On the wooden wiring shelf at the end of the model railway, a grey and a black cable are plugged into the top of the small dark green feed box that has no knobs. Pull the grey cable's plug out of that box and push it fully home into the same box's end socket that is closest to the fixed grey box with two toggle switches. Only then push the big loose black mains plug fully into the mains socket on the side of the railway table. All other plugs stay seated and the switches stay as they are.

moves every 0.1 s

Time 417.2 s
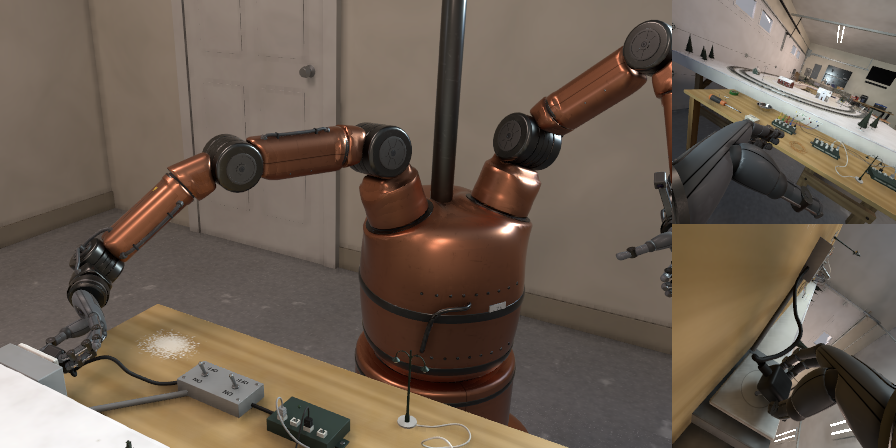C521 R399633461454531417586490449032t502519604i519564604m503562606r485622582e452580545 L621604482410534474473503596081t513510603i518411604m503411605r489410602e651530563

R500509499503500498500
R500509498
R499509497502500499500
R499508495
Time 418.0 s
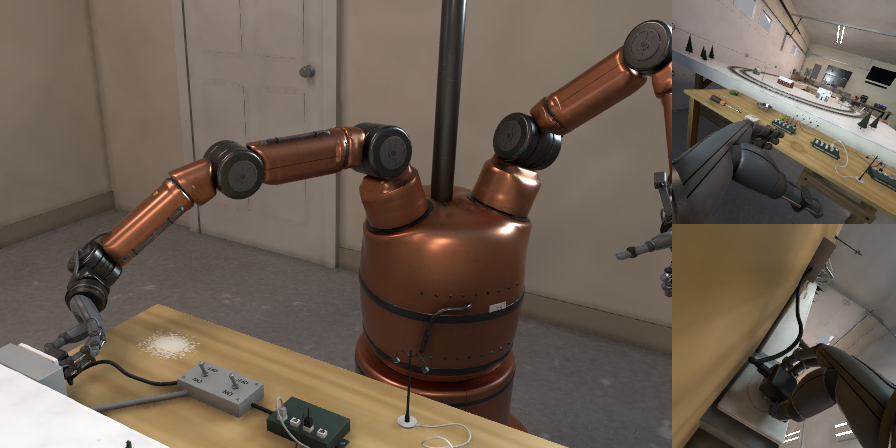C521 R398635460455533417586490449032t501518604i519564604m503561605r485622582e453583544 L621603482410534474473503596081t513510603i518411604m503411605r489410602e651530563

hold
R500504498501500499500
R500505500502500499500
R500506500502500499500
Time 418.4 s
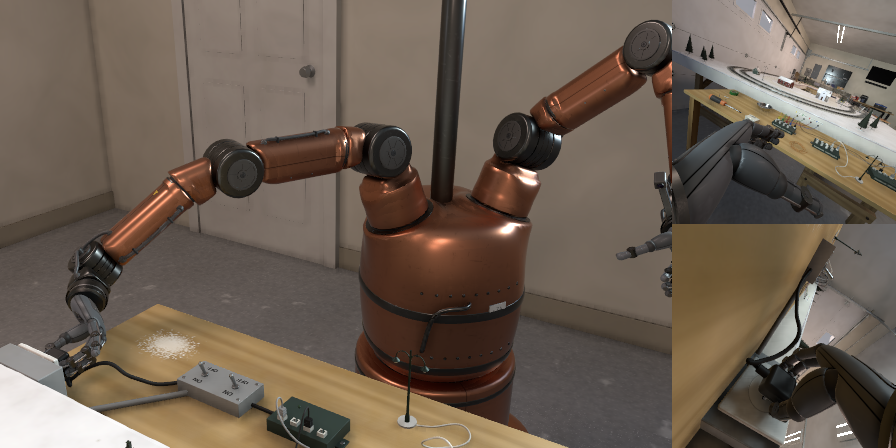C521 R398636460455534417586490449032t501518604i519564604m503561605r485622582e453583544 L621604482410534474473503596081t513510603i518411604m503411605r489410602e651530563

R500506499503500498500
R499506497
R499505496
R499506495
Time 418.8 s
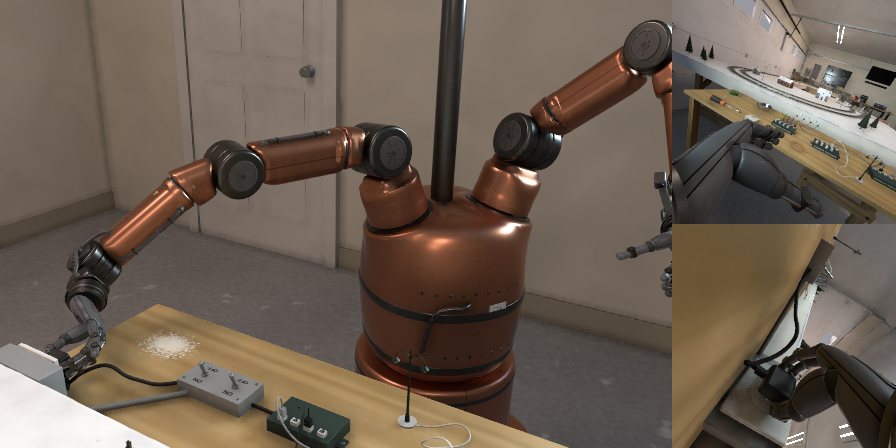C521 R398636460455536418586490449032t500518604i519564604m503561605r485622582e453583544 L621604482410534474473503596081t513510603i518411604m503411605r489410602e651530563

R499506495
R499505495
hold
hold
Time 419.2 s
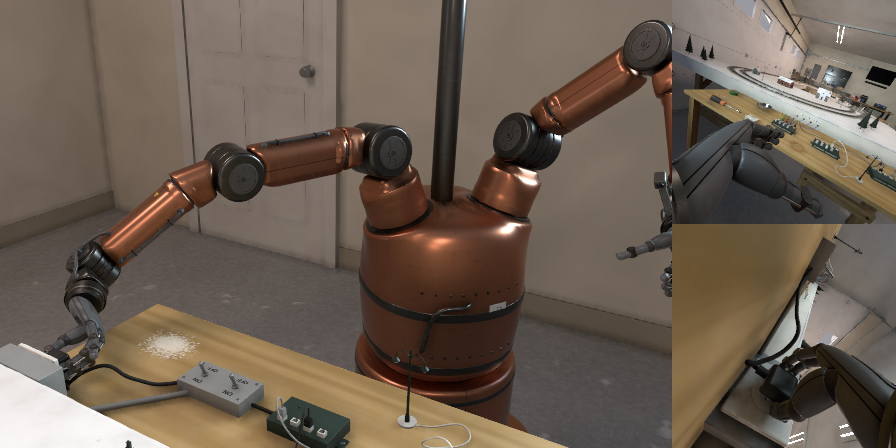C521 R398636459455536418585490449032t500518604i519564604m503561605r485622582e453585544 L621604482410534474473503596081t513510603i518411604m503411605r489410602e651530563

R499503498502500499500t504511499i499490498m500490498
R499501500t501504500i500497500m500497500
Rt500499500i500503500m500501500
R500501500t500497500i500507501m500503500
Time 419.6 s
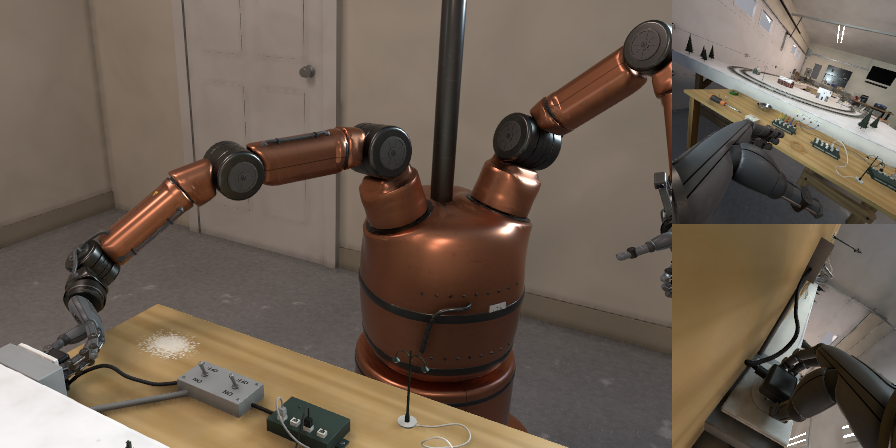C521 R398636460456537418585490449034t500517604i519563604m503563606r485622582e453584544 L621604482410534474473503596081t513510603i518411604m503411605r489410602e651530563

R504501504502500501500t500495500i500508501m500505500
R508499510503500502500t506487500i500510501m500511499r502487512
R510498513503501503500t509490501i499505501m500509500r503483514
R509499513504501503500t509493501r503478516
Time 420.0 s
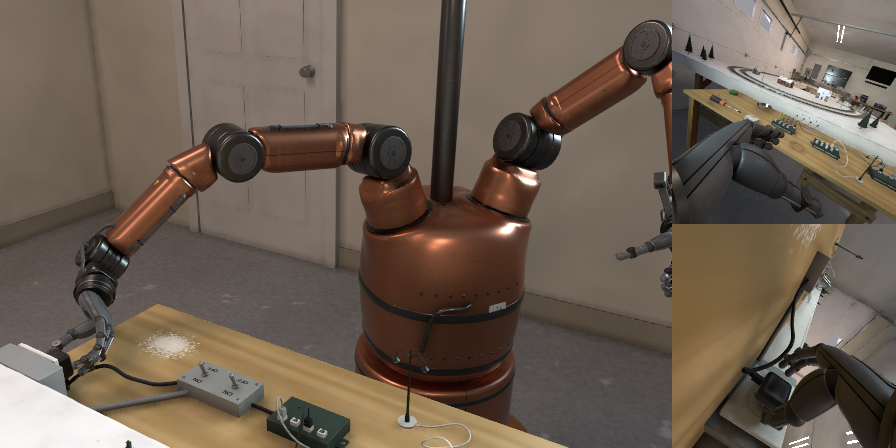C521 R401636464453539420585495448054t507506604i519573605m503573605r487609593e453575544 L620604482410534474473503596081t513510603i518411604m503411605r489410602e651530563

R509500512504500503500t507498500m500501500r502483510
R508500512504500503500i499500500r502484506
R505499508r501487503
Rt501500500r501488502
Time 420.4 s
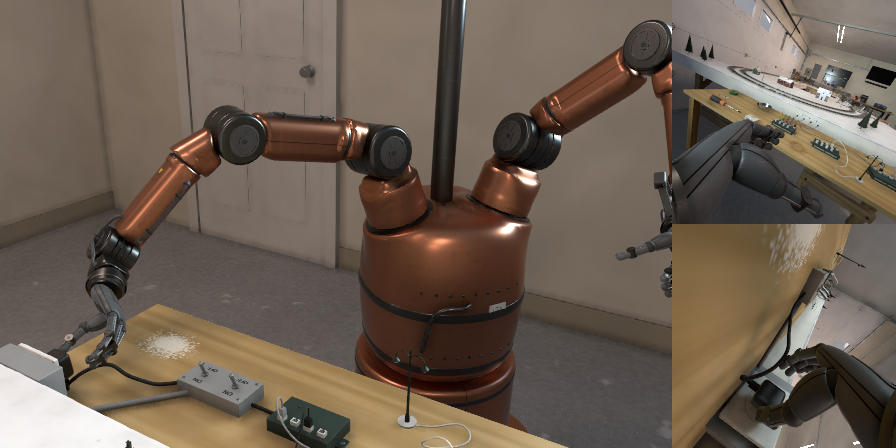C521 R404636468452541422585500447054t512506604i518573605m503573605r489589602e454567545 L621604482410534474473503596081t513510603i518411604m503411605r489410602e651530563

Rt501500500r500489501
Rr500489500
Rr500492500
Rt514505501i501508499m500504501r500495500
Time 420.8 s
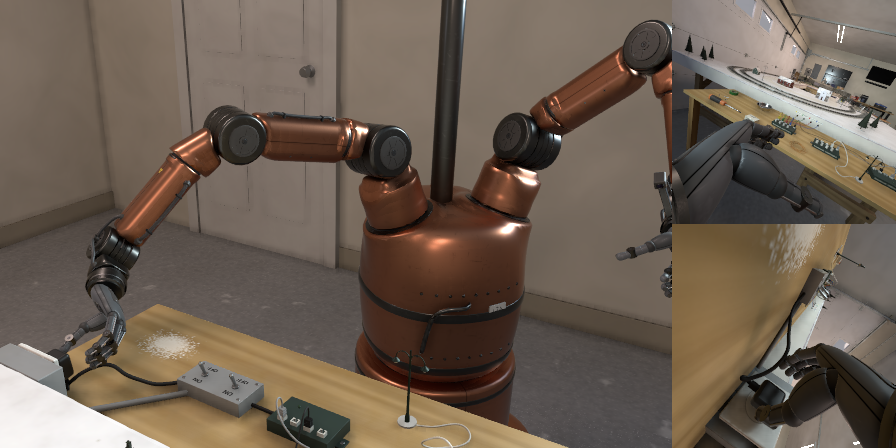C521 R404636468452541422585500448054t513506604i518573605m503573605r489577602e454567545 L620604482410534474473503596081t513510603i518411604m503411605r489410602e651530563

Rt537526495i502523494m500516501r499506500
Rt546547481i504538485m500535495r498521497
Rt533562466i504536481m501543487r497538486
Rt504560461m501535484r497533484
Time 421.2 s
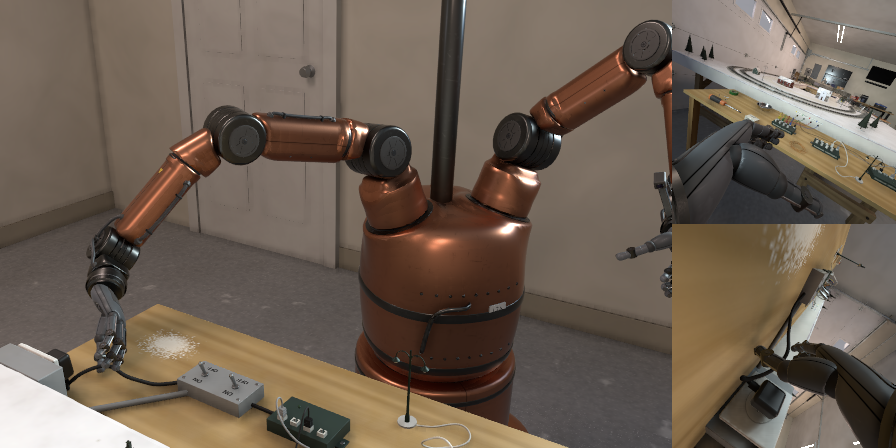C521 R404636468452541422585500448048t560546590i521607593m503605602r488597599e454567545 L620604482410534474473503596081t513510603i518411604m503411605r489410602e651530563

Rt486542472i501510491r498520488
Rt487521485i501506494m500509492r499508493
Rt493504499i497495505m500499501r499504496
Rt497488508i492469520m499468515r500483510
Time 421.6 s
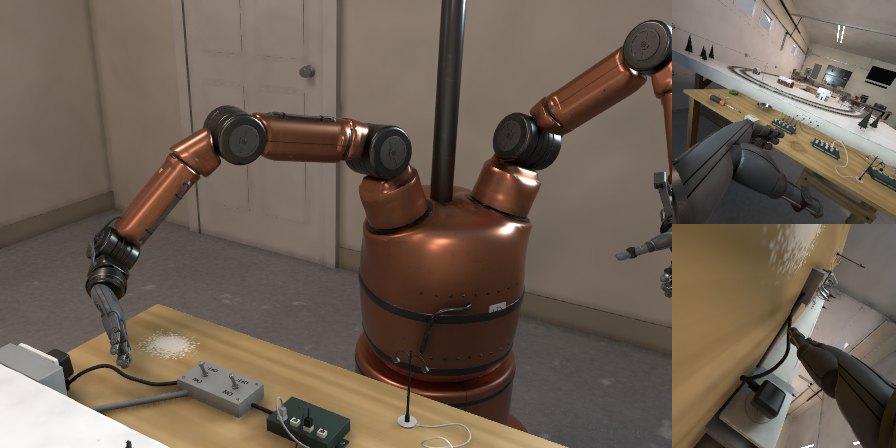C521 R404636468452541422585500448021t549585564i521615587m504623591r485618586e454567545 L620604482410534474473503596081t513510603i518411604m503411605r489410602e651530563

Rt490475512i492440524m500427505r503440511
Rt480464507i496430513m501420475r506419483
Rt473462497i499452503m502445458r506436462
Rt479474496i501478498r503472460
